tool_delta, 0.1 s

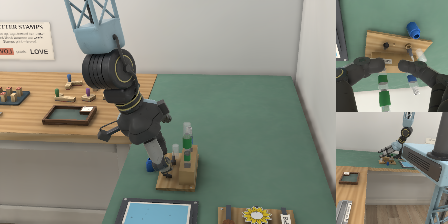R -22 568 932, 38 90 22, -14 -18 97, 22, tips 0 -24 158, 30 124 158, 0 21 160, -30 124 158. Camera 630, -1 43 90, 100 3 0

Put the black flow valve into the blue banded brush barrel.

R500499502500500500501t500500500i500501500m500500500r500501500
